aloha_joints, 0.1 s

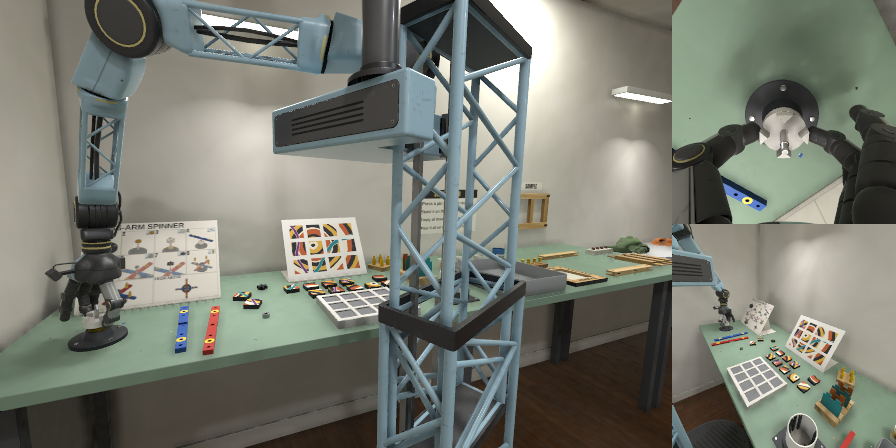R joints -57 79 -27 79 58 33 -21, 630 482 51, 2 6 -100, 93 36 4, 57, tips 0 -42 167, 30 94 176, 0 38 168, -30 98 175. Torso joints 863. Base. Camera -340 553 392, 72 -68 -12, -69 -73 0
[-0.998, 1.384, -0.471, 1.383, 1.011, 0.575, -0.362, 0.37, 0.000, -0.042, 0.167, 0.030, 0.094, 0.176, 0.000, 0.038, 0.168, -0.030, 0.098, 0.175, 0.863, 0.000, 0.000, 0.000]

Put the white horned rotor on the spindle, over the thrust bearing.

[-1.001, 1.365, -0.474, 1.398, 1.005, 0.579, -0.361, 0.38, 0.000, -0.042, 0.169, 0.030, 0.094, 0.176, 0.000, 0.039, 0.172, -0.030, 0.098, 0.175, 0.863, 0.000, 0.000, 0.000]
